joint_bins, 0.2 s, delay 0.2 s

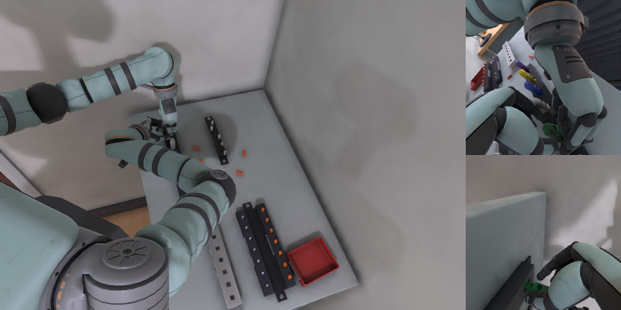R joints 63 17 -81 90 29 -101 67, 515 4 38, 51 -54 -67, 73 68 0, 10, tips 13 23 104, 13 55 105, 5 37 62. L joints 67 6 -32 47 104 -119 -53, 521 -4 62, 11 13 -99, 66 73 17, 13, tips 13 -22 104, 13 -57 106, 5 -36 63. Torso joints 238. Base. Camera 40 -359 865, 51 15 -85, 41 -91 9

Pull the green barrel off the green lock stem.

128 128 128 128 128 129 128 32 128 128 128 128 128 128 128 128 128 129 128 128 126 128 128 127 40 128 128 128 128 128 128 128 128 128 128 128 128 128
